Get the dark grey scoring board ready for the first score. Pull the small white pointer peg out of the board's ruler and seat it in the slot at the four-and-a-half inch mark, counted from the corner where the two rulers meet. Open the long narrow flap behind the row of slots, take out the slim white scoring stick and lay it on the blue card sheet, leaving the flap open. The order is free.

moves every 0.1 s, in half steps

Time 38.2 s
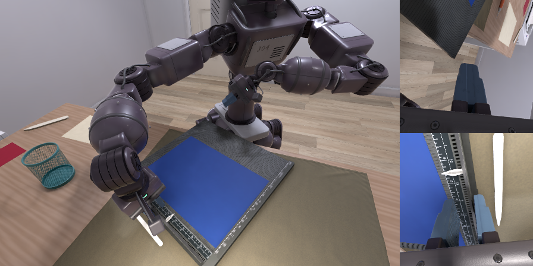C539 R462612316512599512430517431022e443568396 L516601413420557484441420513000e639584415

R473498466482500519500
R472508469483500517500
R481522478488500512500
R488534488493500508500
R496540495
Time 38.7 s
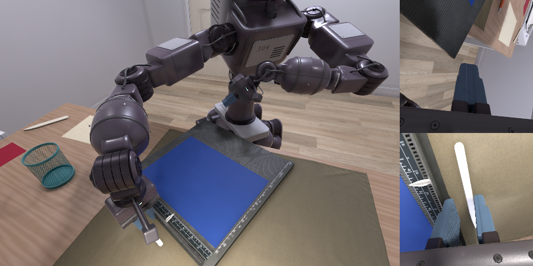C539 R456616310500600500429500430022e444569395 L516601413420557484441420513000e639584415

R497534499
R500522500
R500514500
hold
hold
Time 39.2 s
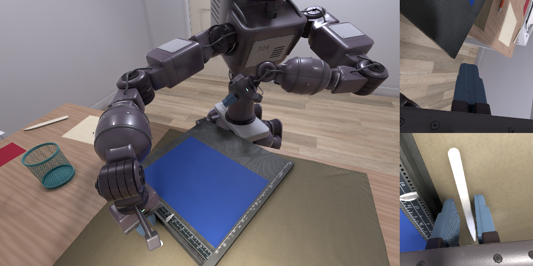C539 R456621309499600500429499430022e445572395 L516601413420557484441420513000e639584415

R500500500
hold
hold
R500502500
R500504500500500500497
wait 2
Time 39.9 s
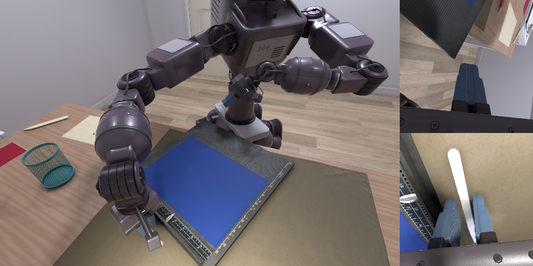C539 R456622309499600500429499430019e445572395 L516601413420557484441420513000e639584415

R500502500500500500497
hold
R500500500500500500497
hold
R500500500500500500497
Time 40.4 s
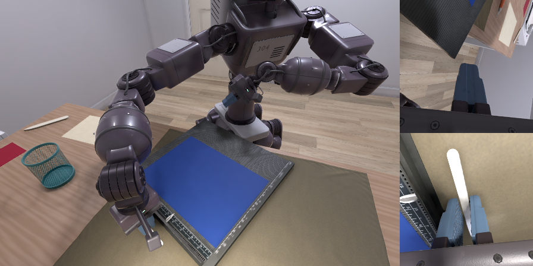C539 R456622309499600500429499430013e445572395 L516601413420557484441420513000e639584415

hold
R500500500500500500497
hold
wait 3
R500496500
R500490500
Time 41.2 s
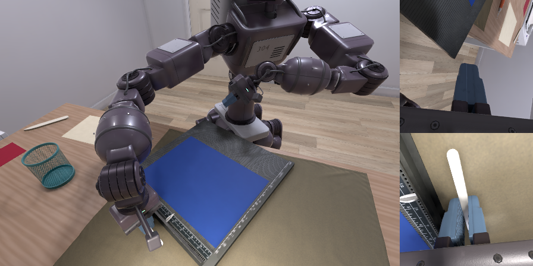C539 R456621309499600500429499430009e445572395 L516601413420557484441420513000e639584415

R499478498
R499470498
R499464498
R499464498
R499470498
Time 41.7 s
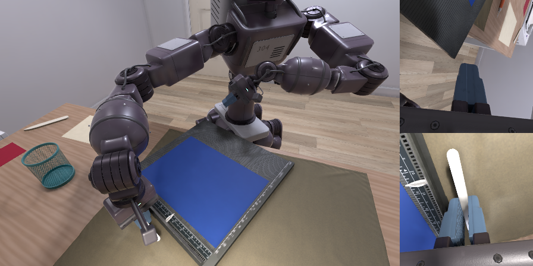C539 R456613309499600500429499430009e444569395 L516601413420557484441420513000e639584415

R500480500
R500490500
hold
hold
hold
R511498510
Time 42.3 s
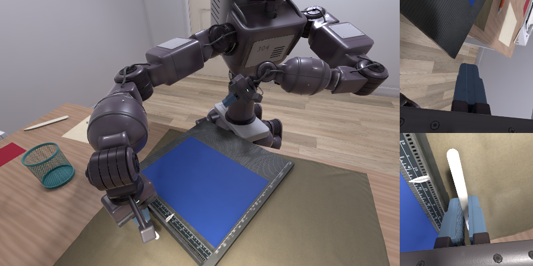C539 R456612309499600500429499430009e444568395 L516601413420557484441420513000e639584415

R524498524
R543496542e472480526
R557496555
R567498564
R568500566
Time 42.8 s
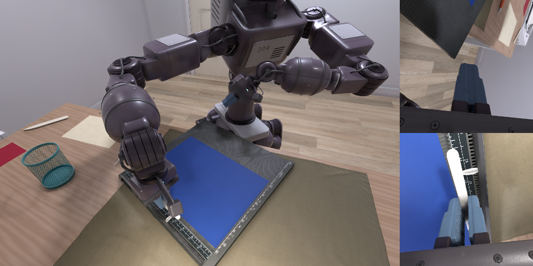C539 R469611321499600499429498430009e438563401 L516601413420557484441420513000e639584414

R568504566
R566510562
R555522552
R539532537
R521534521
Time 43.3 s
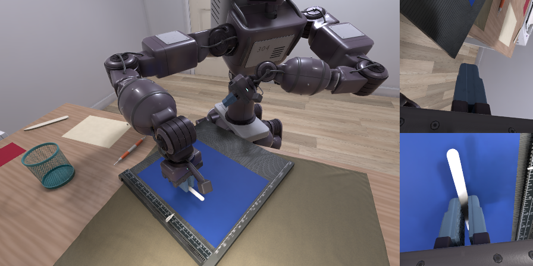C539 R482616334499600499429499430009e435561405 L515601413420557484441420513000e639584414

R511526510
R503514503
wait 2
R500500500
hold
R500502500
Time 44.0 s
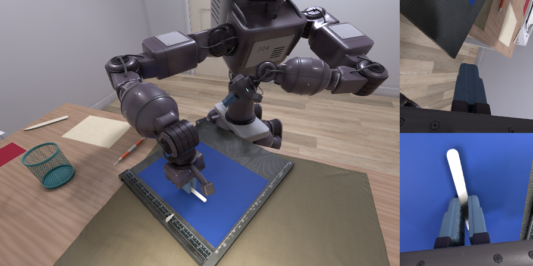C539 R483619334499600499429499430009e435563405 L516601413420557484441420513000e639584414

R500504500
hold
R500502500
hold
hold
R500500500500500500513
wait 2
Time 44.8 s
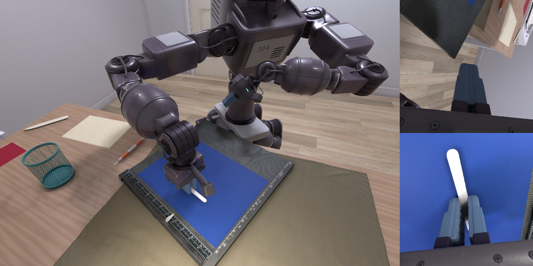C539 R483619334499600499429499430009e435563405 L516601413420557484441420513000e639584414

hold
hold
hold
R500494500
R500484500
R500464500
